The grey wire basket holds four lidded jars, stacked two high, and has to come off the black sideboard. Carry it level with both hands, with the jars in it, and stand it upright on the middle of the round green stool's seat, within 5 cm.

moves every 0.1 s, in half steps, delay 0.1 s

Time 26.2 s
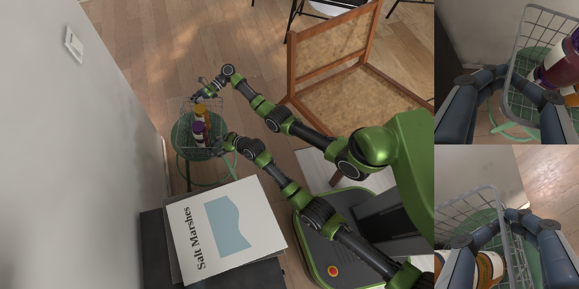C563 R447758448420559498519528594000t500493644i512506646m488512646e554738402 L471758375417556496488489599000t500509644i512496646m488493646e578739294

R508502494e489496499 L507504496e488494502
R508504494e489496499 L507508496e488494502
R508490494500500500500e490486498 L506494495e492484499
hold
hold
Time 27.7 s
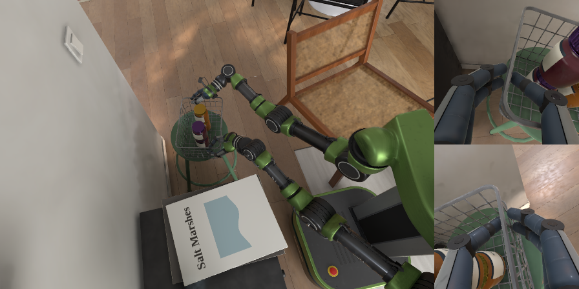C563 R447758448419559498518528594006t500489644i512510646m488516646e554739402 L471757374417555497489488599005t500513644i512492646m488489647e578740294

R509426498m500510501 L507430496t500523501i500476500m500478500
R512404498i500508501m500504501 L512406498t500515500
R516392497t500496500 L516396497t500508500
R520392496 L523394497i500495500
R526394497 L530396496
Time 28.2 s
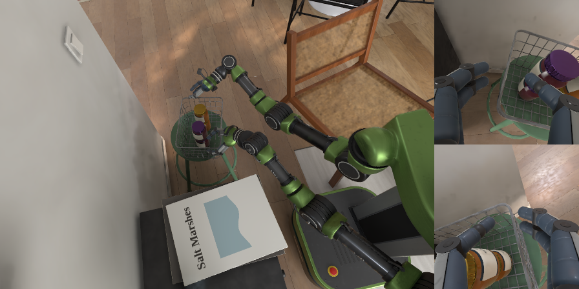C563 R448743448420559498519528594033t500475645i512524647m488526647e554735403 L472743374417555497489488599050t500535645i512468646m488467647e577736295

R539398497 L540402495
R551404496 L554408497
R556424496 L557428497
R550450495 L551452496
R535476495 L533476496
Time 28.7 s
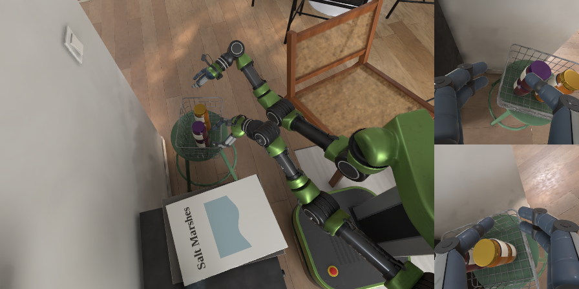C563 R456722448420559498519528594034t500474645i512524647m488525647e555732406 L480723374417555497489488599053t500535645i512466646m488466647e579733298

R519492498 L519492498
hold
hold
R503498497 L503500497
hold
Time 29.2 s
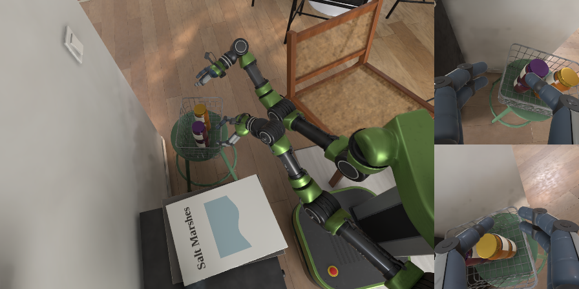C563 R460720447420559498519528594034t500474645i512524647m488525647e557733407 L484720374417555497489488599053t500535645i512466646m488466647e581734299

hold
hold
hold
hold
hold
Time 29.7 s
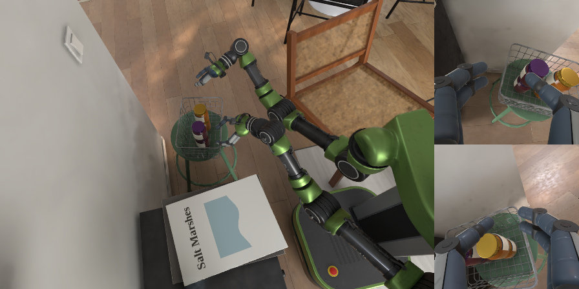C563 R460719447420559498519528594034t500474645i512524647m488525647e557733407 L484720373417555497489489599053t500535645i512466646m488466647e581734299

hold
hold
hold
hold
hold
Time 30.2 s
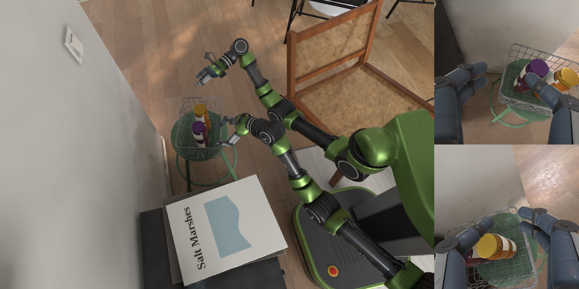C563 R460719447420559498519528594034t500474645i512524647m488525647e557733407 L484720373417555497489489599053t500535645i512466646m488466647e581734299

hold
hold
hold
hold
hold
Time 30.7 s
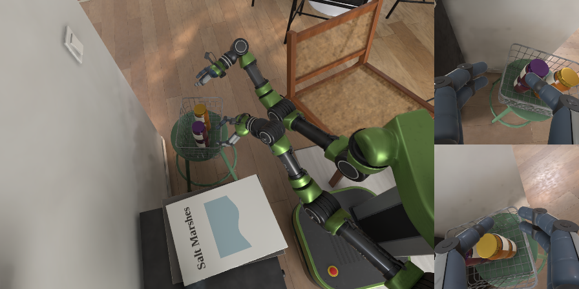C563 R460719447420559498519528594034t500474645i512524647m488525647e557733407 L484720373417555497489488599053t500535645i512466646m488466647e581734299

done
